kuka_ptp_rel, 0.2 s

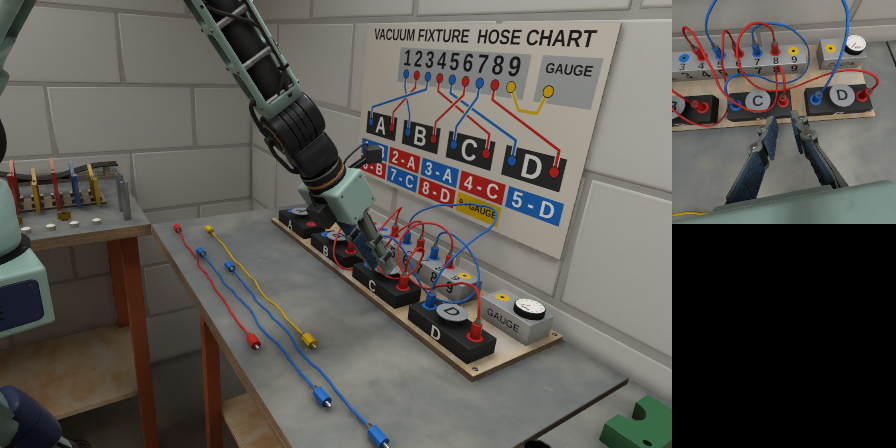R joints 52 31 25 119 70 -2 -104, 544 -259 957, 55 -15 -82, -6 -99 14, 23. Torso joints 386. Base. Camera -4 -705 1287, 66 66 -36, 72 -69 6

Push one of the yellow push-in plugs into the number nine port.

PTP_REL {A1 -8.84, A2 -1.31, A3 -9.89, A4 -0.24, A5 0.39, A6 3.18, A7 0.78}
